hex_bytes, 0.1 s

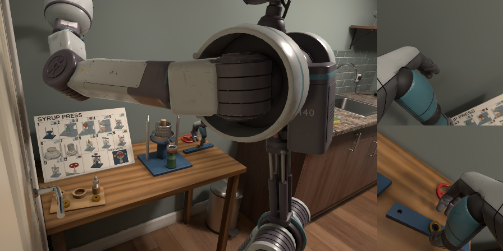R 115 646 1387, -1 100 2, -55 -2 84, 45, tips 21 25 153, 30 91 154, 6 91 154. L -466 86 1133, 0 100 -1, 56 -1 -83, 119, tips 21 14 152, 30 -130 154, 6 -130 154. Base. Camera 705, 3 37 93, 100 -8 0

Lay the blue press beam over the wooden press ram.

8008008008008008009F3800800800800800800800800800800800800800800800000800800800800800800800800800800800800
